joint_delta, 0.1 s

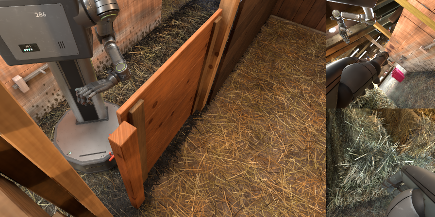R joints 57 70 111 75 -115 36, 568 -453 1289, 0 0 -100, 100 0 0, 114, tips 18 -13 147, 25 124 148, 5 125 149, -15 125 145, -33 123 122. L joints -48 -1 137 80 -73 -99, 206 104 813, 46 -47 -75, -22 76 -61, 0, tips 77 -114 95, 28 -96 124, 6 -100 132, -15 -93 126, -38 -82 108. Torso joints 732. Camera 936 312 1710, -57 15 -81, 20 98 4

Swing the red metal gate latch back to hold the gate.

done
